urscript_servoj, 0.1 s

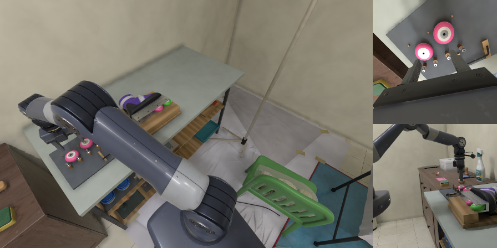R joints -30 61 48 1 71 29, 587 328 96, 1 -1 -100, 1 -100 1, 70. Torso joints 511. Base. Camera -5 144 720, 52 -36 -78, -55 -83 1
servoj([-0.5222, 1.0693, 0.8291, 0.0100, 1.2348, 0.5085])
rq_move(94)
set_torso([0.511])
set_base([0.000, 0.000, 0.0000])

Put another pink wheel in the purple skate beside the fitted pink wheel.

servoj([-0.5662, 1.1425, 0.7421, 0.0077, 1.2469, 0.5106])
